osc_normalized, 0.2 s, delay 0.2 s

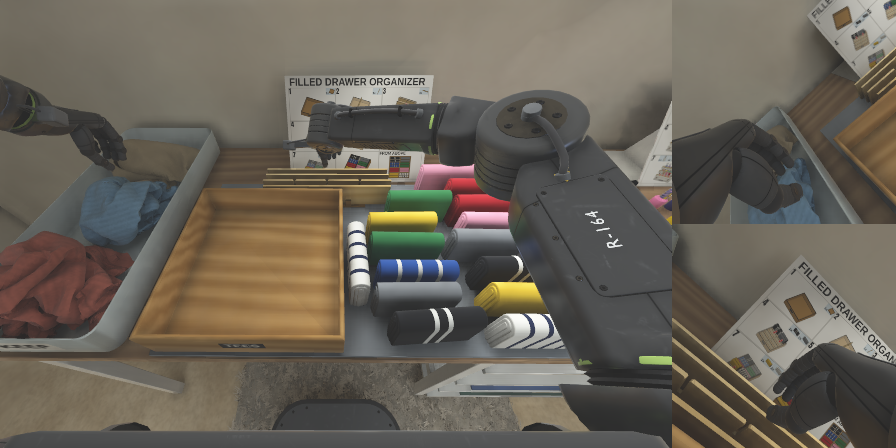R 674 30 150, 16 0 -99, 99 0 16, 13, tips 12 27 105, 18 52 105, 3 52 105, -10 52 102, -23 54 92. L 522 416 260, 0 0 -100, -100 1 0, 18, tips 13 -24 104, 18 -54 105, 3 -55 105, -10 -55 102, -23 -57 92. Base. Head 0 50. Camera 131 2 549, 64 0 -77, 0 -100 0

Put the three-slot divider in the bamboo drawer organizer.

[-0.003, 0.011, -0.132, 0.000, 0.000, 0.000, 0.70, 0.000, 0.000, 0.000, 0.000, 0.000, 0.000, 0.000, 0.000, 0.000, 0.000, 0.000, 0.000, 0.000, 0.000, 0.000, 0.000, 0.000, 0.000, 0.000, 0.000, 0.000, 0.56, 0.000, 0.000, 0.000, 0.000, 0.000, 0.000, 0.000, 0.000, 0.000, 0.000, 0.000, 0.000, 0.000, 0.000, 0.000, 0.000, 0.000, 0.000, 0.000, 0.000]
